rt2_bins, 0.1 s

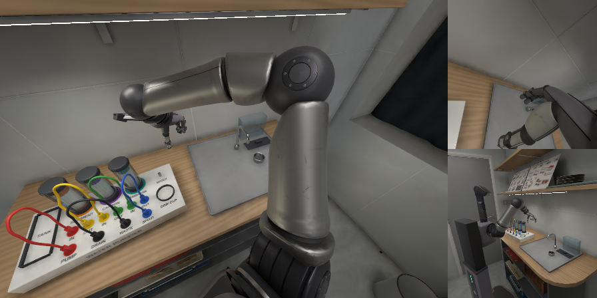R 504 -198 1085, 0 1 -100, 52 -85 -1, 73, tips 13 -3 104, 20 82 105, 5 82 106, -8 34 56. Base. Head -43 45. Camera 111 -57 1411, 52 -48 -70, -68 -74 0

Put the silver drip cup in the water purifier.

0 128 128 128 128 128 128 23 128 128 128 128 128 128 128 128 128 128 128 128 120 106 128 128 128
